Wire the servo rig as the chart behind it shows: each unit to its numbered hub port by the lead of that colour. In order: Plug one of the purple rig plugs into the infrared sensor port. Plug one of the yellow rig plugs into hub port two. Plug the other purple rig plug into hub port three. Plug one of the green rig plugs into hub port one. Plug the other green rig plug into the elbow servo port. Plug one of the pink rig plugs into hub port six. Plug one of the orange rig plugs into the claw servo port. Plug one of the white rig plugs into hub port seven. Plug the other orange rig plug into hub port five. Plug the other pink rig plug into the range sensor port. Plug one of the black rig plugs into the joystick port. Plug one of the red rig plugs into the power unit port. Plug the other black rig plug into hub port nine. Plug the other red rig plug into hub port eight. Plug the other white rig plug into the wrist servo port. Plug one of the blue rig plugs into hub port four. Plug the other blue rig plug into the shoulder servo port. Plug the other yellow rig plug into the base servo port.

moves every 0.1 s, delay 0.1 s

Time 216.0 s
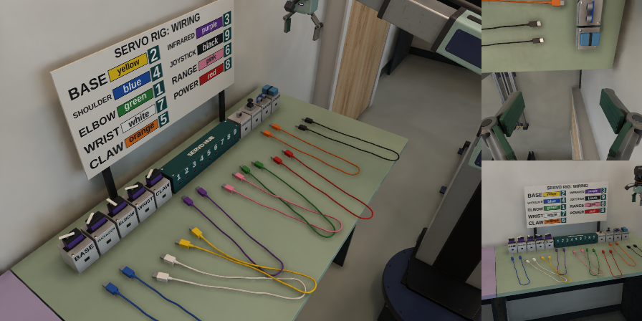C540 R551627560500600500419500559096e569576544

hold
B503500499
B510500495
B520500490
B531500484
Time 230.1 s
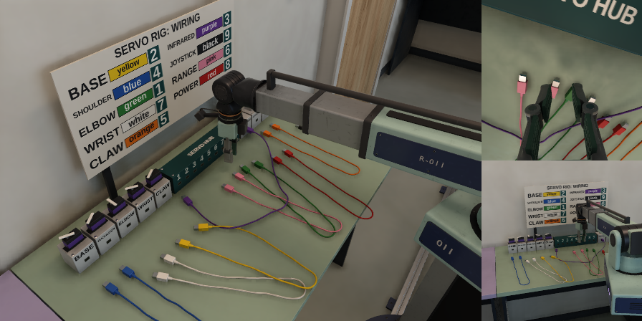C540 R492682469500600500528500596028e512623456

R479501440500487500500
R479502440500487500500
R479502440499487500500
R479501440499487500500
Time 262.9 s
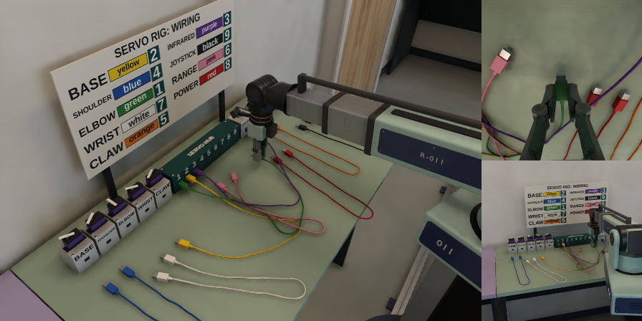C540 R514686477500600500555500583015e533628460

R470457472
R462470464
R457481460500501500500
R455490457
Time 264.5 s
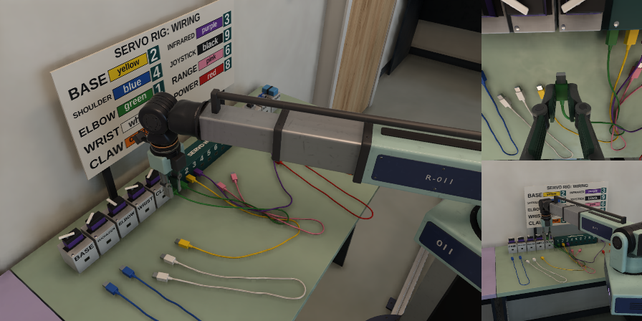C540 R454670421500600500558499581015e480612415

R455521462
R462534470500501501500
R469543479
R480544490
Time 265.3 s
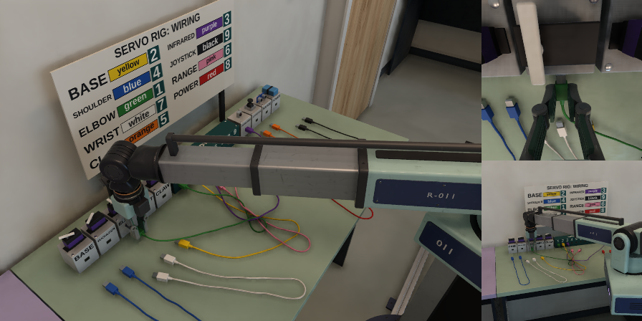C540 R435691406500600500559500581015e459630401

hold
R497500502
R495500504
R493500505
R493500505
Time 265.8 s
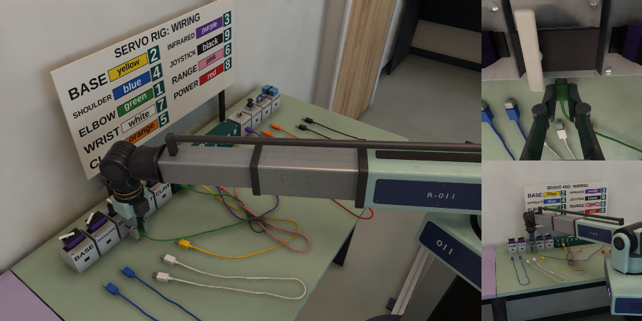C540 R434691407500600500559500581015e459631402

R493500505
R493500505
R492500506
R491500506
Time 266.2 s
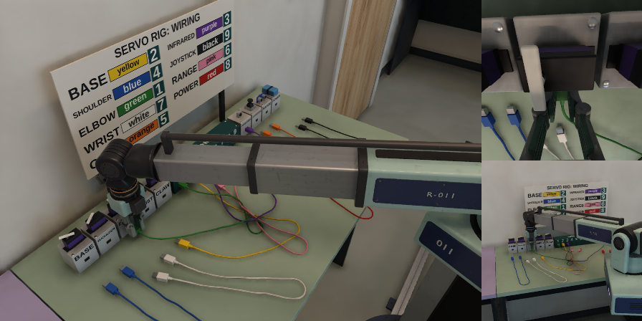C540 R432691409500600500559500581015e456631404

R491500506
R491500506
hold
hold
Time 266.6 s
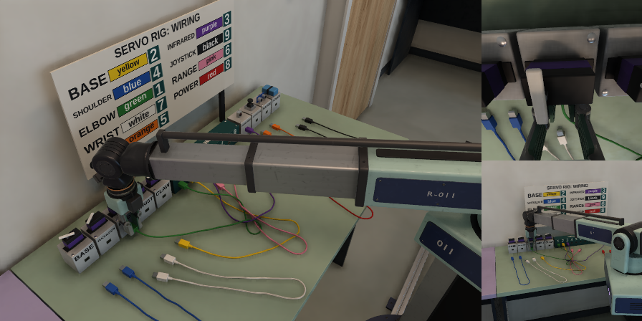C540 R430691410501600500559500581015e454631405

R498500501
R501500499
R502500498
hold
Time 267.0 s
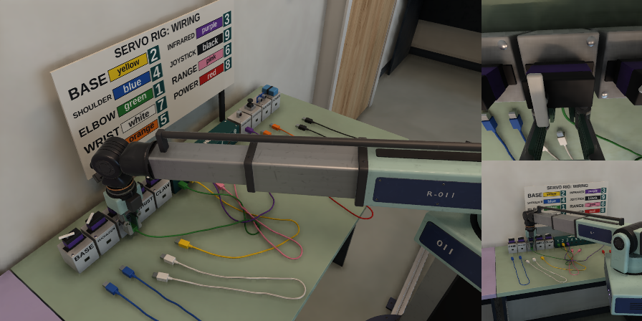C540 R430691410500600500559500581015e454631405

hold
R502499499500500499514
R502499499500500499513
hold
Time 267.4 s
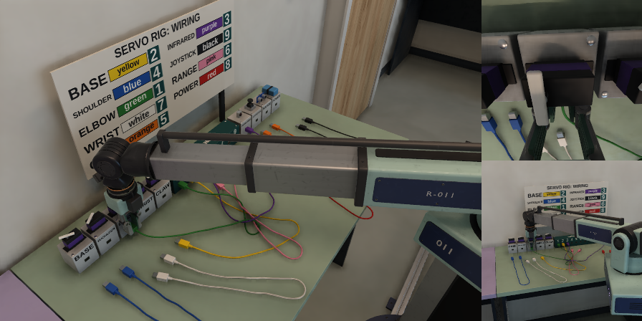C540 R430691410500600500559500581016e455631405

hold
R500493500
R500480500500501500500
R509473508500503500500
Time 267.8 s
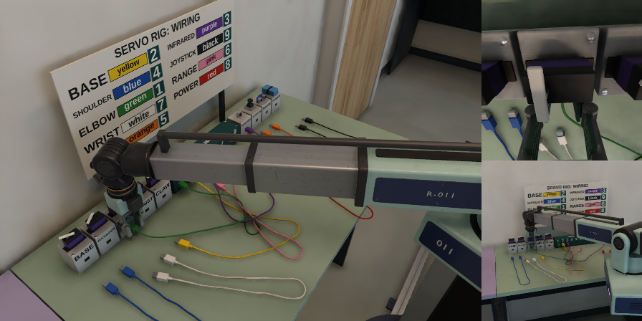C540 R431690410500600500559500581028e455631404

R524475520500507500500
R538485533500511500500
R545493539500513500500
R548499541500514500500
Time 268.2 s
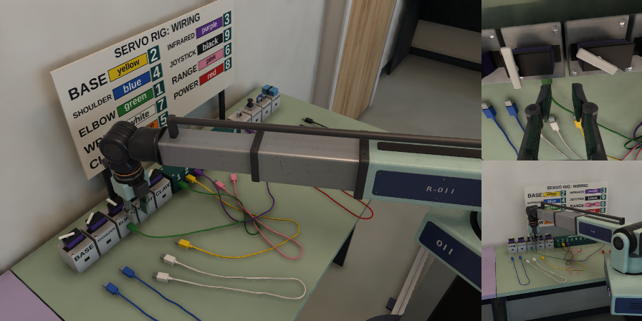C540 R437682416500600500565500576028e461623409

R548501541500515500500
R548502542500516500500
R548502541500516500500
R548502541500516500500
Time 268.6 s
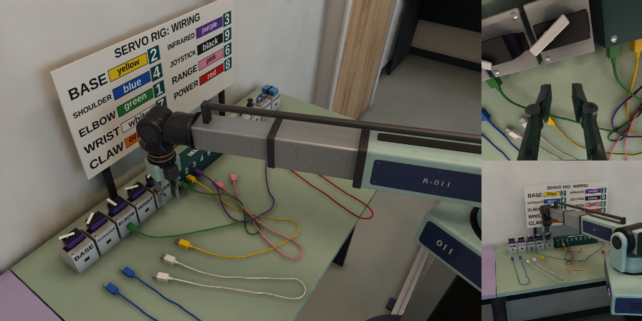C540 R454682430500600500577500563028e477623422

R548501541500516500500
R547501542500516500500
R547502542500516499500
R548502541501515499500
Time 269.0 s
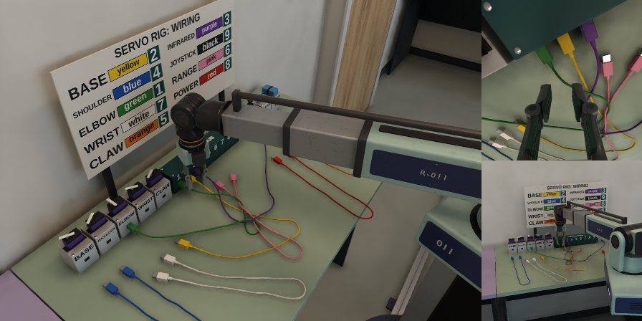C540 R469682443500600500587501549028e493623434

R548502541501514499500
R545501538501513500500
R539501533500510500500
R528501524500507500500
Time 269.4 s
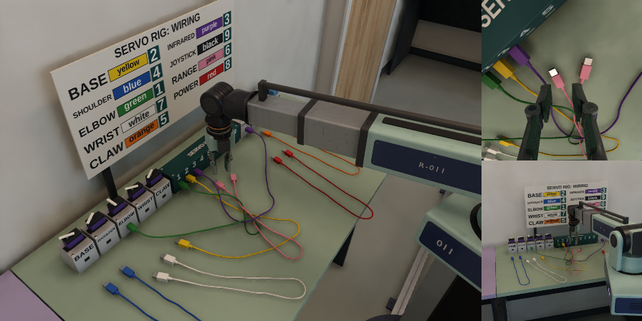C540 R488683459500600500595500530028e508624446

R515501513
hold
hold
hold
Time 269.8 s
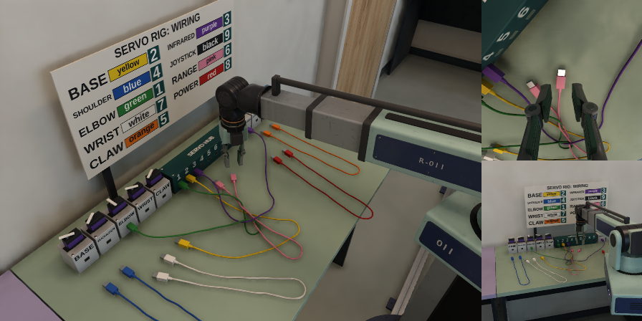C540 R495683465500600500597500524028e515624451

R500509496500504500500
R500518492500508500500
R500526489500510500500
R499527491500509500500
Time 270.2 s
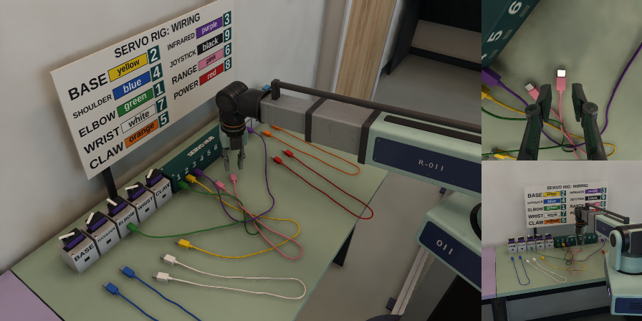C540 R495687464500600500598500519028e515626450

R500525494500506500500
R500520497
R500512499
hold
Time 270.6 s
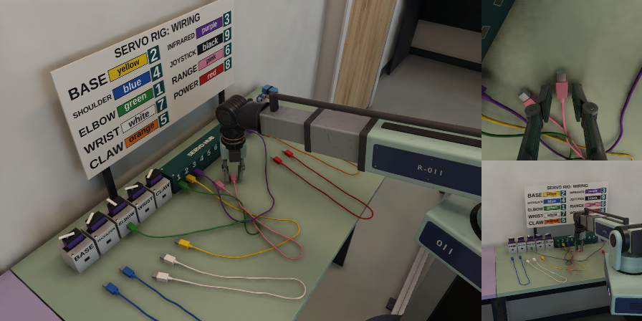C540 R495696462500600500599500512028e515634448

hold
R500500500
hold
R500500500500500500472
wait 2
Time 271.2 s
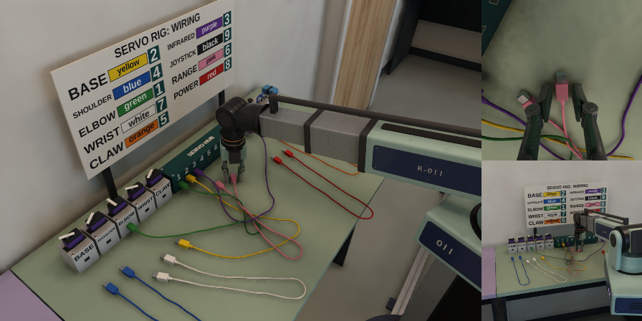C540 R495696462500600500599500512027e515635448

hold
hold
hold
R500498500
R500489501500497500500
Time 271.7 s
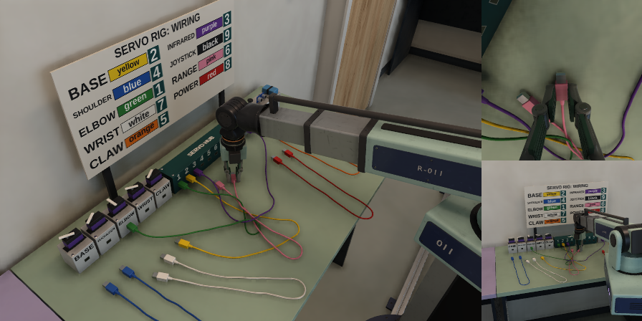C540 R495696462500600500599500512015e515635448

R500479502500493500500
R499475505500487500500
R498477508500482500500
R497482512500479500500
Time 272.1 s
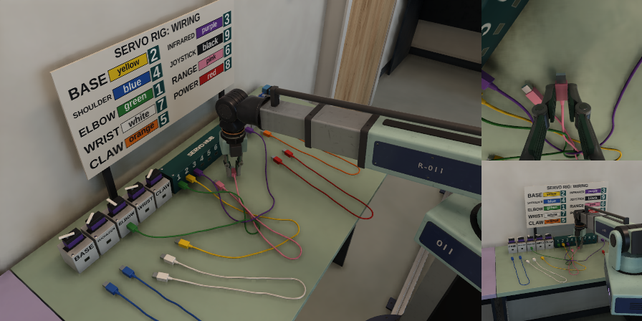C540 R495690463500600500598500522015e515630448

R496487515500478500500
R496492517500477500500
R495496519500477500500
R495499520500477500500
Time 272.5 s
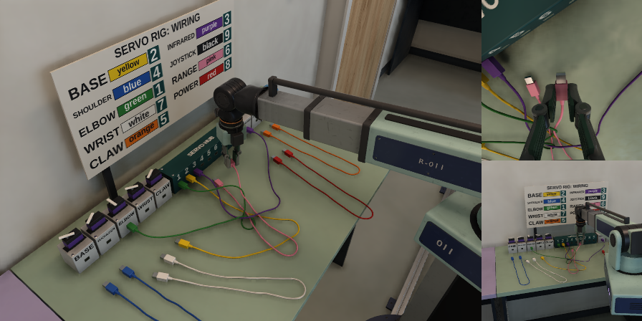C540 R493685468500600500588500548015e514626453

R495501520500478500500
R494504520501478500500
R494507520501478500500
R493513518501481500500
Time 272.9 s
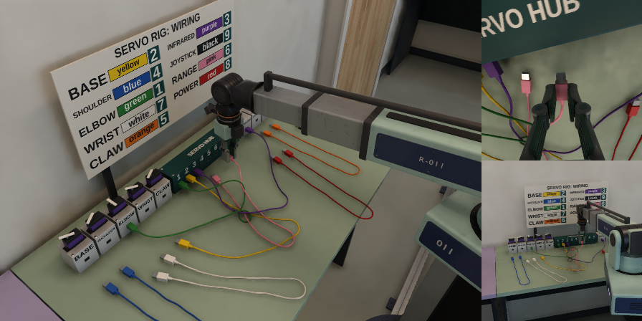C540 R491686475500600500572500570015e511626459

R493517514500486500500
R495514508500492500500
hold
R500502501
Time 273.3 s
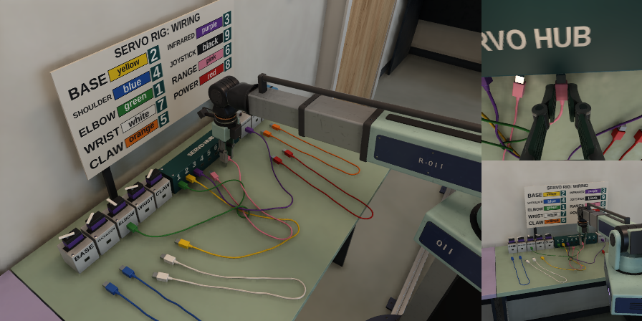C540 R489691480500600500559500581015e509630464

hold
hold
R497500502
R495500504
R493500505
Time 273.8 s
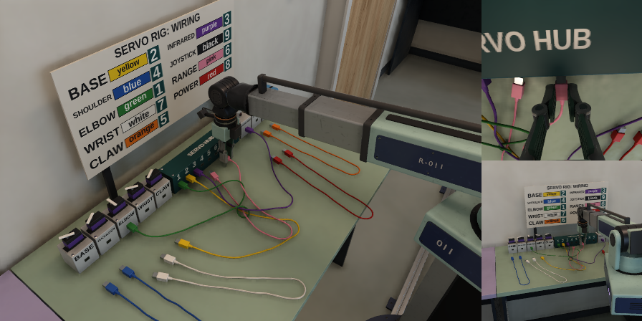C540 R489691480500600500559500581015e508631464

R493500505
R493500505
R493500505
R492500506
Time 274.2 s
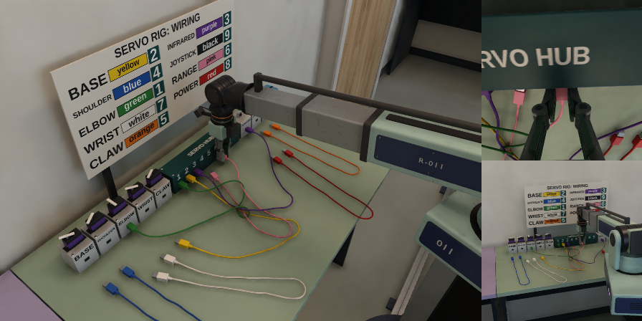C540 R486691482500600500559500581015e506631466

R492500506
R491500507
R491500506
R492500506
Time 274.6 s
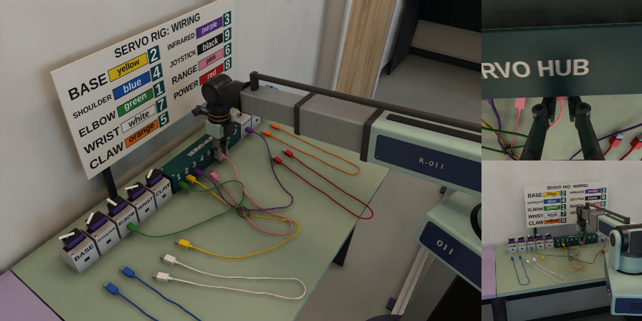C540 R484691483501600499559500581015e504631468

R495500504
R498500501
R501500499
R502500499
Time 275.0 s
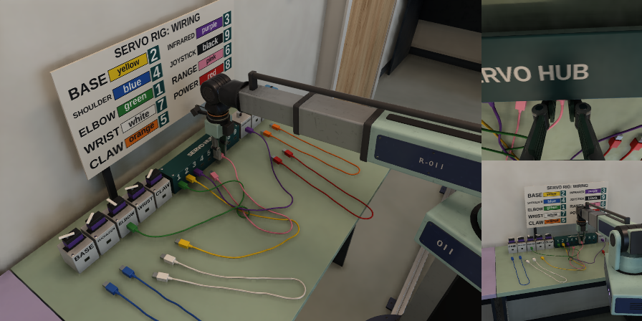C540 R484691484501600500559500581015e503631469

hold
hold
R502500499500500499514
R502500499500500499513
hold
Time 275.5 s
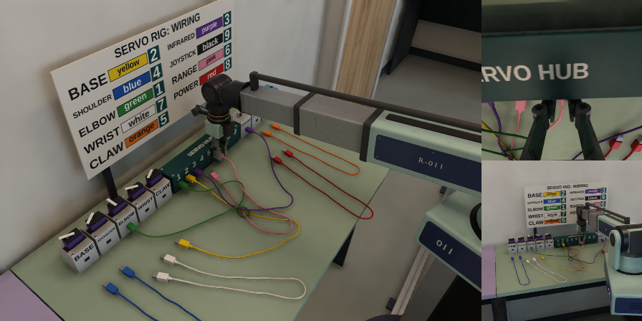C540 R484691484500600500559500581015e504631468

hold
hold
hold
R500492500
R501479501
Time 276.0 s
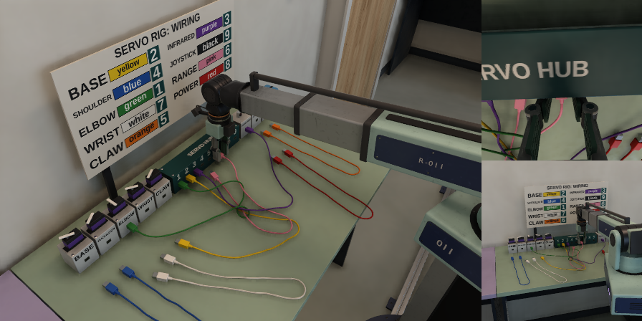C540 R485691483500600500559500581028e504631468

R509472509
R524476523500501500500
R537486536500502500500
R544495544
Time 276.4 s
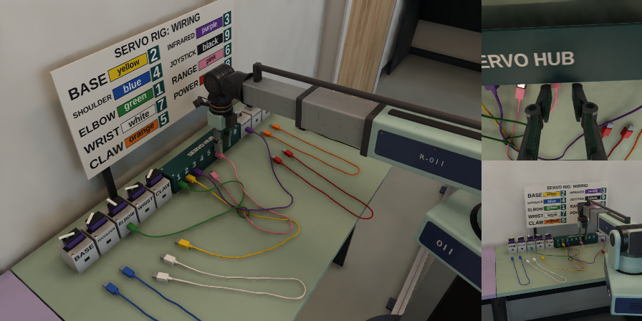C540 R487683486500600500559499580028e506624470

R545500546500502500500
R546502546500502500500
R546503546500502500500
R546502546500502500500
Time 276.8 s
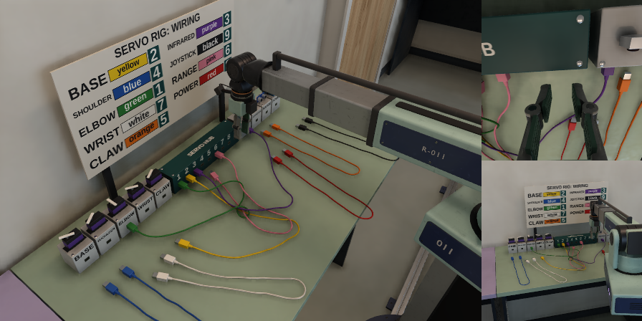C540 R503682502500600500561500579028e520623484

R542502542
R537502537
R527502526500501500500
R515501515
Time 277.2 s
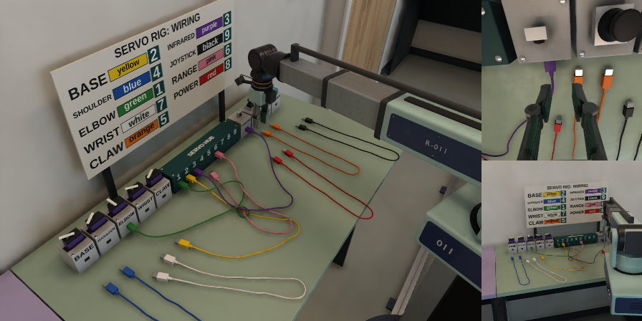C540 R518683517500600500563501578028e533624497

hold
hold
hold
hold
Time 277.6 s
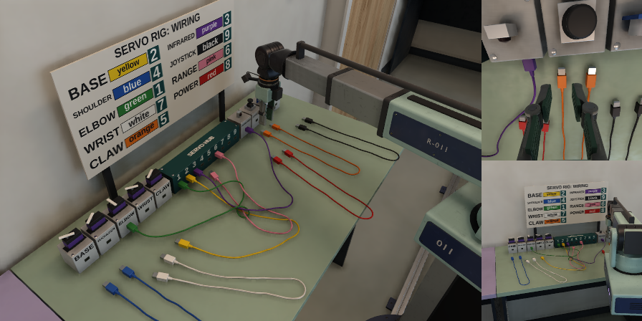C540 R522683521500600500563501577028e537624501

hold
R499500499
hold
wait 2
R503509498
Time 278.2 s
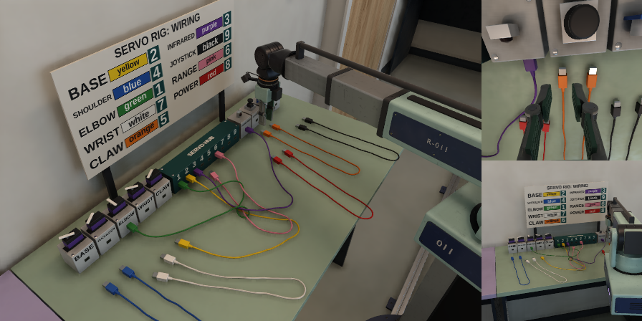C540 R522683521500600500563500577028e536624500

R505518496500501500500
R507526495
R505528495
R503525497
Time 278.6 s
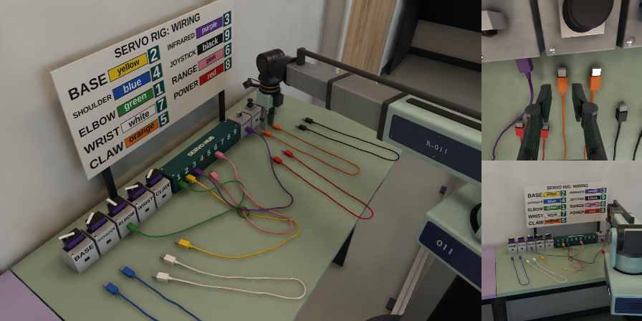C540 R524690519500600500564500577028e538629499

R502520499
R501512500
hold
hold
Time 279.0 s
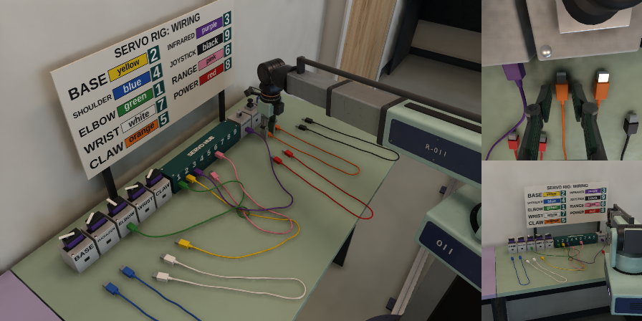C540 R524696519500600500564500577028e538635499

hold
R500500500500500500472
hold
hold
hold
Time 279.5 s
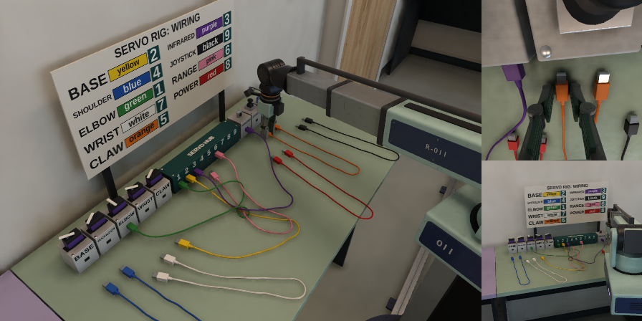C540 R524696519500600500564500577016e538635499

hold
hold
R500498500
R500486499
R499471498
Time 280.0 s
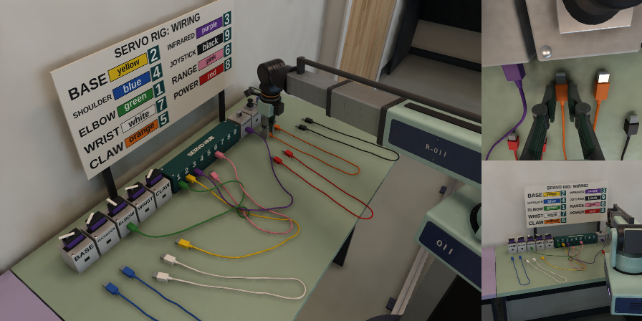C540 R524696519500600500564500577015e538635499

R495455494
R490446487
R481449476
R474457465500499500500
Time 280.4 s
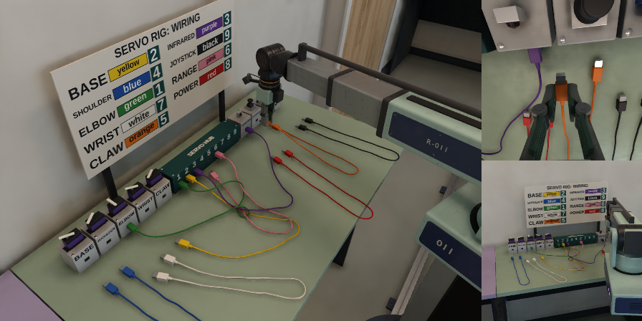C540 R522680516500600500564500577015e537624497

R467471456
R463481452
R461491449500499500500
R460496448
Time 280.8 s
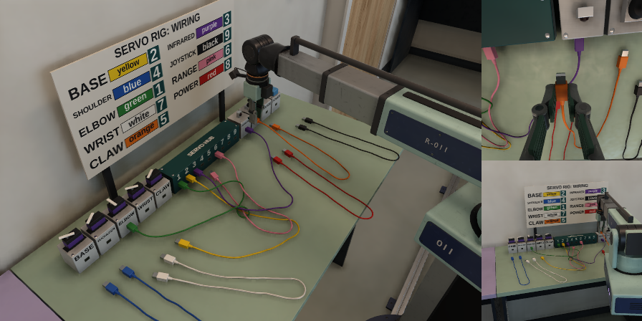C540 R511670501500600500563500577015e529613484

R460499448500499500500
R460500448499499500500
R460500448
R460500448499498500500
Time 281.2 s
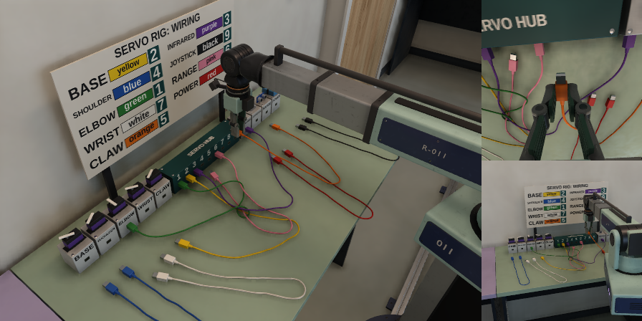C540 R496670483500600500562500578015e517612468

R460500448
R460500448
R460500448
R460500448500499501500
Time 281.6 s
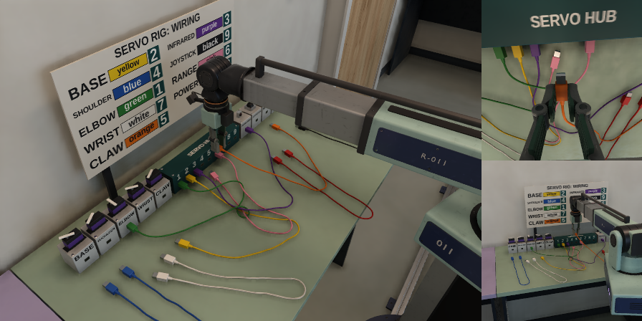C540 R482670464501600500561500579015e504612452

R460502448
R460505448
R460511450499499500500
R461519454
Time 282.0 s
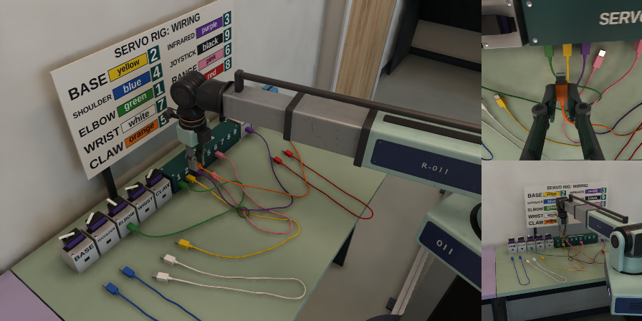C540 R468671446500600500561500580015e492613436

R465533463
R471544473500499500500
R481546485
R489539495
